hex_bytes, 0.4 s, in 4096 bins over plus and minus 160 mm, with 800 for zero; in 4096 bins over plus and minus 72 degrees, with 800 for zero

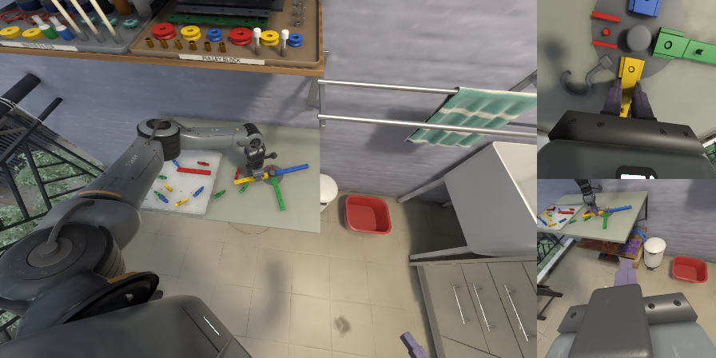R 348 579 -154, -27 43 86, 95 0 30, 0. L -54 792 417, 1 100 0, 26 0 -97, 21. Base. Camera 808, 0 89 45, 100 0 0

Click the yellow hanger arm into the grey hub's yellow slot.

800800800800800800FFF8008008008008008009EC800800800
